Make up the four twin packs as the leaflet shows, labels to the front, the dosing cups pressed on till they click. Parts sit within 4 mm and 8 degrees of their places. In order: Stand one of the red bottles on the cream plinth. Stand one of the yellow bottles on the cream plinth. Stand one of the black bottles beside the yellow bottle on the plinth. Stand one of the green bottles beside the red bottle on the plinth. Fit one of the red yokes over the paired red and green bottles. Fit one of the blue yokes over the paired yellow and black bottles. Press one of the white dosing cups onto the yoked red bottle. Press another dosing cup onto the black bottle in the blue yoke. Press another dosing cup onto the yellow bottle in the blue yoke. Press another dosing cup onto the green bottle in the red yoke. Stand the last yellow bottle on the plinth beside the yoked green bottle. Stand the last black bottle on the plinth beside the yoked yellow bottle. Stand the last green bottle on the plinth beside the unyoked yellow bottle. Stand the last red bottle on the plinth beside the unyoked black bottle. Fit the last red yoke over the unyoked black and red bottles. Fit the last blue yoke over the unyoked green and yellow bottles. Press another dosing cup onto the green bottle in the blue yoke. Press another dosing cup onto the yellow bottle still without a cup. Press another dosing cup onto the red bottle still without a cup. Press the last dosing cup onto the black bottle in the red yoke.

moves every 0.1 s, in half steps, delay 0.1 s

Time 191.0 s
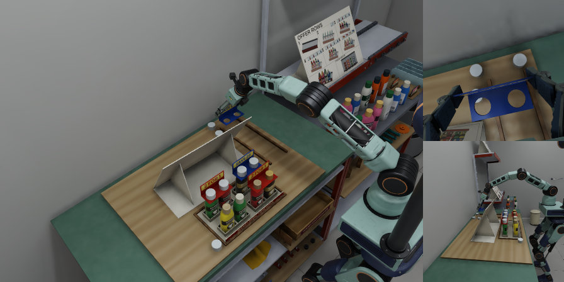C546 R504778573466586537575501566115e575693476

R490414410
R492416414501502497500
R493416411
R492416409500500500500
R494416408501500502500
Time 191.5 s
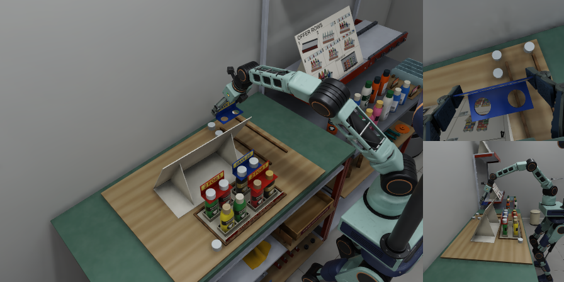C546 R502755549467586538576501565115e580677456

R496420404503502501500e535460426
R497428399503502501500e536464425
R498440392503500501500
R500456388503500501500
R502476380
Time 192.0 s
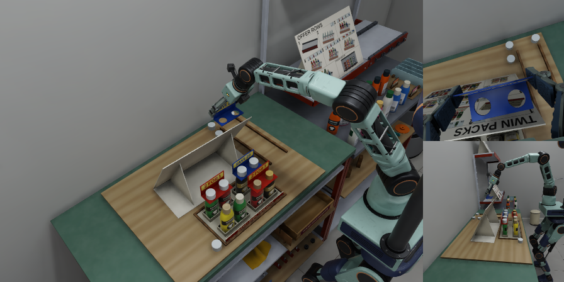C546 R501735522465585540576501564115e591665437

R504500379
R503518377
R503534381499498498500
R504546386
R501556390e514506450
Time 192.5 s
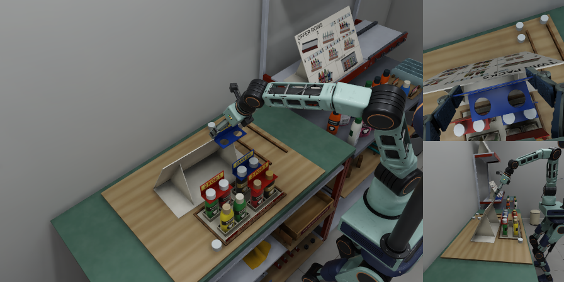C546 R502736490465584541576501565115e603660422

R500560391498498497500e503512447
R498566392
R496568397496500498500
R495568407496498498500
R495562421496498498500
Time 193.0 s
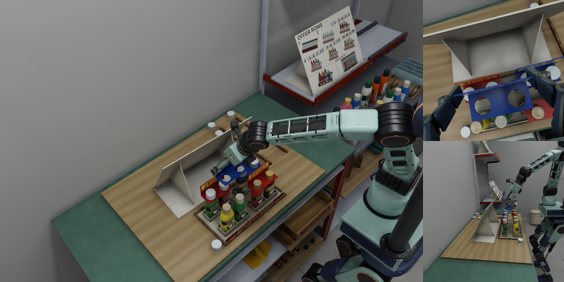C546 R502753460466585539576500565115e605663408

R496552439496498498500
R497538464
R499524479
hold
hold
